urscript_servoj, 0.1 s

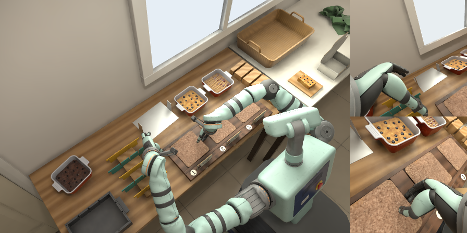R joints 140 18 -91 78 -97 97 -41, 489 165 43, 4 56 -83, 17 -82 -54, 23, tips 13 22 104, 17 60 105, 3 56 106. L joints 31 100 30 94 136 -89 54, 530 392 233, 16 -45 -88, -98 0 -17, 81, tips 13 10 103, 18 -89 104, 3 -89 105. Torso joints 88. Base. Camera 97 646 1217, 41 -34 -85, -64 -77 0
servoj([2.4427, 0.3089, -1.5957, 1.3584, -1.6883, 1.6996, -0.7075]) # right
rq_move(181) # right
set_thumb([0.013, 0.022, 0.104]) # right
set_index([0.017, 0.060, 0.105]) # right
set_middle([0.003, 0.056, 0.106]) # right
servoj([0.5462, 1.7384, 0.5215, 1.6491, 2.3705, -1.5478, 0.9482]) # left
rq_move(0) # left
set_thumb([0.013, 0.010, 0.103]) # left
set_index([0.018, -0.089, 0.104]) # left
set_middle([0.003, -0.089, 0.105]) # left
set_torso([0.088])
set_base([0.000, 0.000, 0.0000])

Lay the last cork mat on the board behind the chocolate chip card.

servoj([2.4433, 0.3462, -1.6026, 1.4101, -1.6948, 1.6983, -0.6971]) # right
rq_move(184) # right
set_index([0.017, 0.058, 0.105]) # right
set_base([0.000, 0.000, 0.0001])
